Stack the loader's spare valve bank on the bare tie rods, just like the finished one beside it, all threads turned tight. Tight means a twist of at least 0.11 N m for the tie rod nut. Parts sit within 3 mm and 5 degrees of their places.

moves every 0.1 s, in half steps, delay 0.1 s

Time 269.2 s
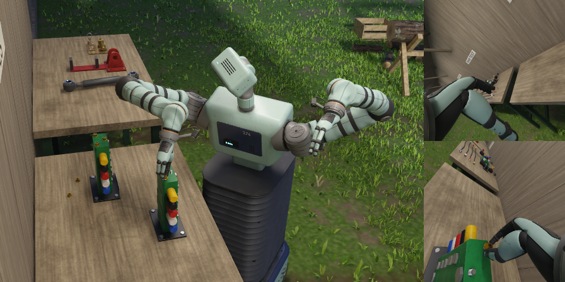C530 R473728585497600500465499406006t513527605i513553605m505538559e433687664 L588687567485594470543533584081t513511603i520412605m505410605e658686640

Rt490503500i510497500
Rt490505500i509495500
Rt496507499i505494499
Rt503510499i498491498
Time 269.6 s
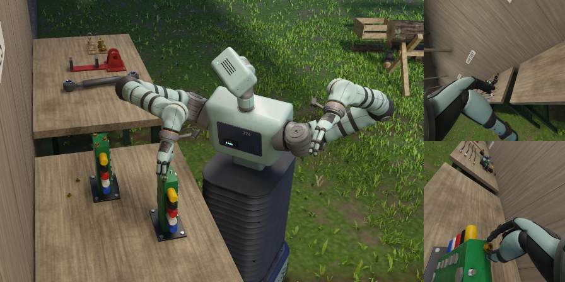C530 R473728585497600500465499406005t504527605i522552605m505538559e433687664 L588687567485594470543533584081t513511603i520412605m505410605e658686640

Rt509512498i495488497
Rt511508499i495491498
hold
Rt510507498
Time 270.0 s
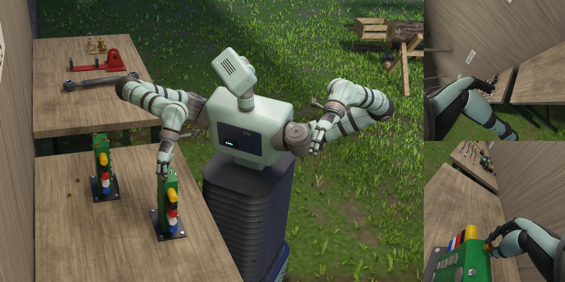C530 R473728585497600500465499406000t505533605i521546605m505538559e433687664 L588687567485594470543533584081t513511603i520412605m505410605e658686640

Ri496492496
Rt509510497i496491496
Rt509511496
Ri498490496
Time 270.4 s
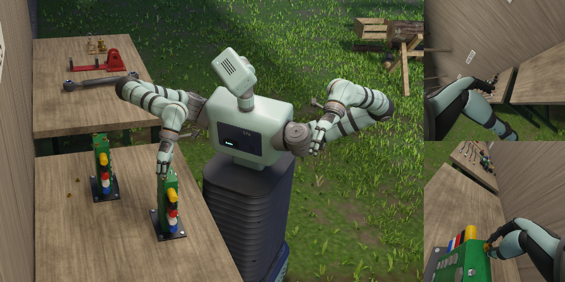C530 R473728585498600500465499406000t508530605i518548606m505538559e433687664 L588687567485594470543533584081t513511603i520412605m505410605e658686640

hold
hold
Rt503500500i498501500
Rt502498500i498503500
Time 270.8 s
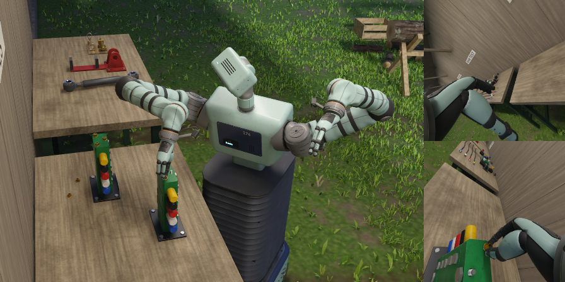C530 R472728585497600500465499406002t511529605i515549606m505538559e433687664 L588687567485594470543533584081t513511603i520412605m505410605e658686640

Rt502496500i498505500
Rt500497499i500504499
Rt496498499i505502499
Rt491501500i509499500
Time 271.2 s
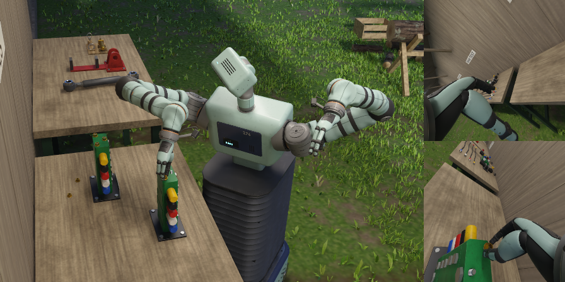C530 R473728585497600500465499406007t513526605i513553605m505538559e433687664 L588687567485594470543533584081t513511603i520412605m505410605e658686640

Rt489504500i510496500
Rt493506500i506494500
Rt500509499i500492499
Rt507511499i496489498
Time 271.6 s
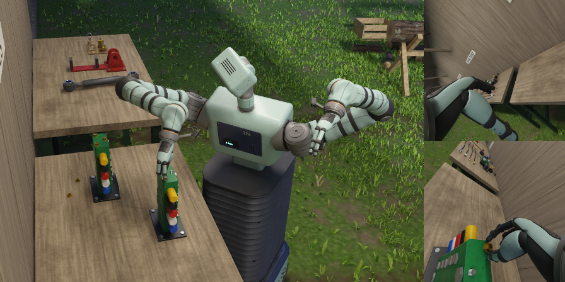C530 R473728585497600500465499406004t503528605i523551605m505538559e433687664 L588687567485594470543533584081t513511603i520412605m505410605e658686640

Rt510512498i495488496
Rt511507499i496492497
Rt510507499
Rt510508498i496492497
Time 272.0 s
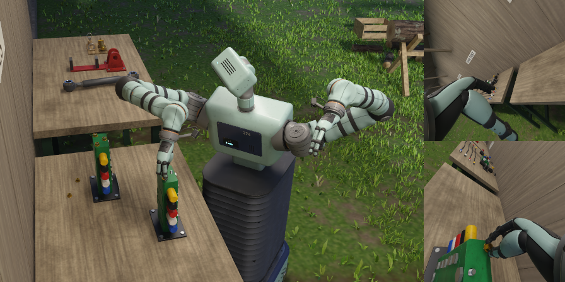C530 R473728585497600500465499406000t505533605i521546605m505538559e433687664 L588687567485594470543533584081t513511603i520412605m505410605e658686640

Rt509509497
Rt509510496i497491496
hold
Rt508512496i497489496
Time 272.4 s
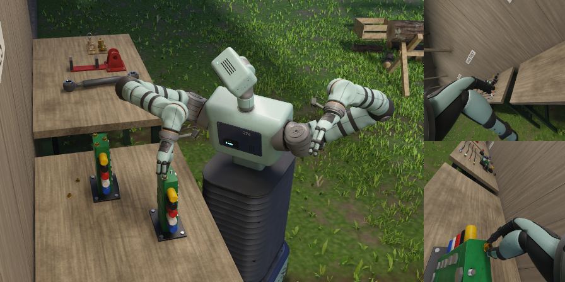C530 R472728585497600500465499406000t508530605i518548606m505538559e433687664 L588687567485594470543533584081t513511603i520412605m505410605e658686640

R501498503i498489496
hold
Rt502499500i499501500
Rt502496500i500504500
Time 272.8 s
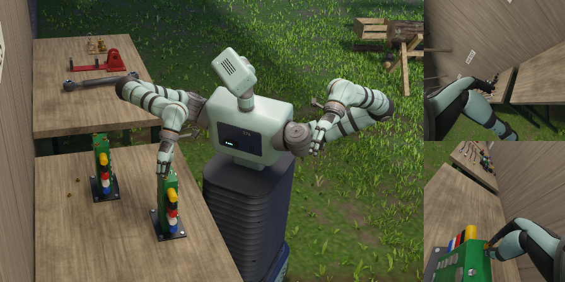C530 R473728585497600500465499406002t512529605i513550606m505538559e433687664 L588687567485594470543533584081t513511603i520412605m505410605e658686640

Rt501496499i499505499
Rt498497499i503503499
Rt492500500i507500500
Rt489503500i510497500
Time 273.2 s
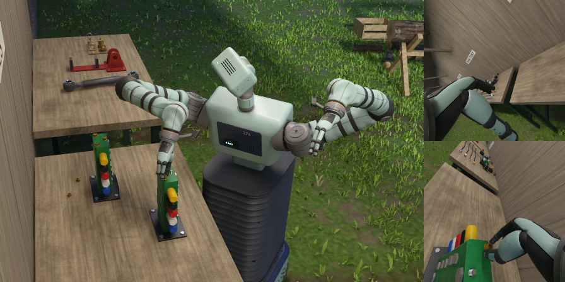C530 R473729585497600500465499406008t513526605i513554605m505538559e433687664 L588687567485594470543533584081t513511603i520412605m505410605e658686640

Rt490505500i508495500
Rt497507499i503494499
Rt505510499i498491498
Rt510512498i495488497
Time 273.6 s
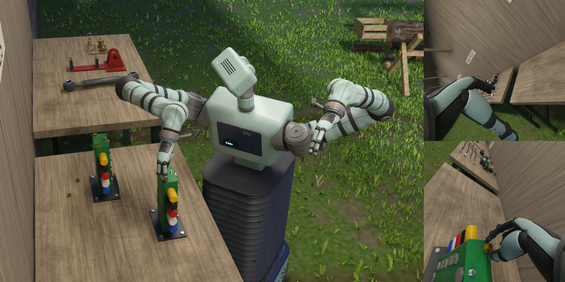C530 R473729585497600500465499406002t502529605i523549605m505538559e433687664 L588687567485594470543533584081t513511603i520412605m505410605e658686640

Rt511508499i496492498
Ri496493498
hold
Rt509509497i496492496
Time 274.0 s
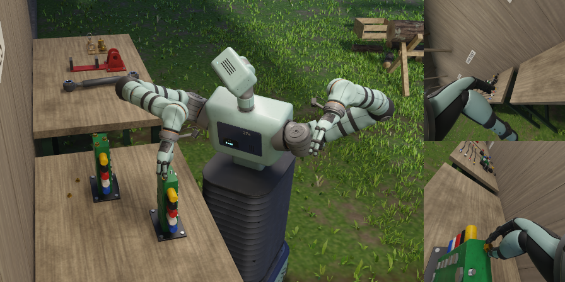C530 R473728585497600500465499406000t506532605i520547605m505538559e433687664 L588687567485594470543533584081t513511603i520412605m505410605e658686640

Rt509510497
Rt509511496
Ri498490496
Rt508513495
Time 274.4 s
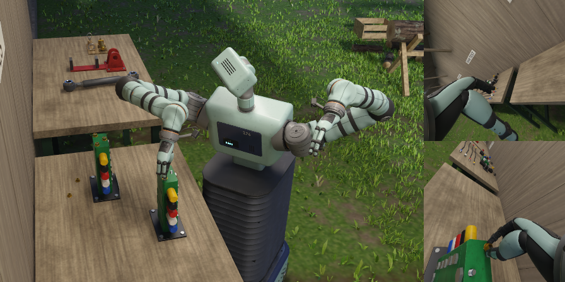C530 R473728585497600500465499406001t509530605i517549605m505538559e433687664 L588687567485594470543533584081t513511603i520412605m505410605e658686640

Ri499489496
Rt503500500i499501500
Rt502497500i499504500
Rt501496500i499505500
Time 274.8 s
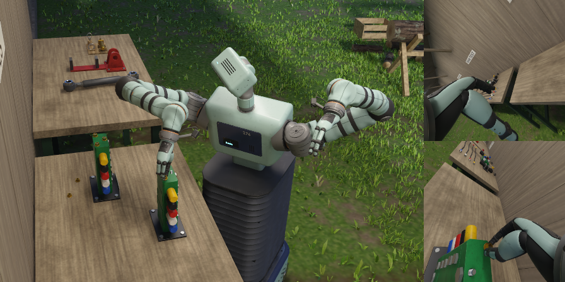C530 R473729585497600500465499406002t513529605i513550605m505538559e433687664 L588687567485594470543533584081t513511603i520412605m505410605e658686640

Rt499497500i501503500
Rt494499500i505501500
Rt490502500i509498500
Rt489505500i509496500
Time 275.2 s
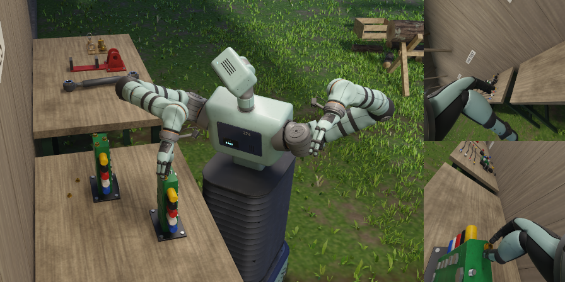C530 R473729585497600500465499406008t512525605i515554605m505538559e433687664 L588687567485594470543533584081t513511603i520412605m505410605e658686640

Rt494506499i506494499
Rt502509499i500492499
Rt508512498i495489497
Rt510512498i495488496
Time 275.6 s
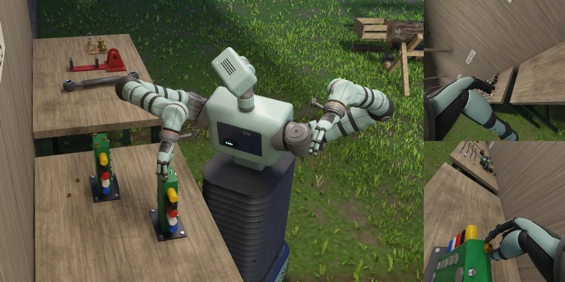C530 R473729585497600500465499406000t503531605i523548605m505538559e433687664 L588687567485594470543533584081t513511603i520412605m505410605e658686640

Rt510507499i496493498
hold
Rt510508498i496492497
Rt510509497i497491496
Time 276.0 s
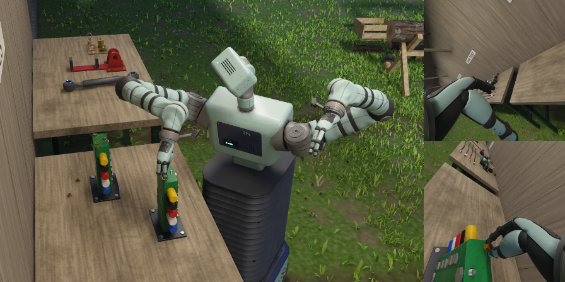C530 R473728585497600500465499406000t506532605i520547606m505538559e433687664 L588687567485594470543533584081t513511603i520412605m505410605e658686640

Rt509510496
Rt509512496i498490496
hold
Rt508513496i498489496
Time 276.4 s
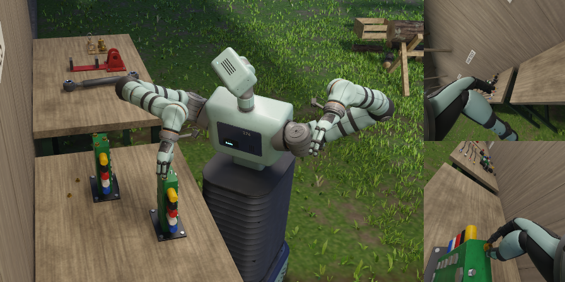C530 R473729585497600500465499406001t509530605i517548606m505538559e433687664 L588687567485594470543533584081t513511603i520412605m505410605e658686640

hold
Rt503498499i498502499
Rt502496499i499505499
Rt501496499
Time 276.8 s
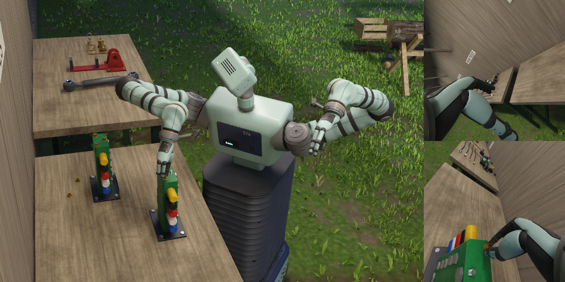C530 R473729585497600500465499406003t513529605i513550606m505538559e433687664 L588687567485594470543533584081t513511603i520412605m505410605e658686640

Rt496498500i503503500
Rt491501500i508500500
Rt489504500i510496500
Rt492506500i508495500
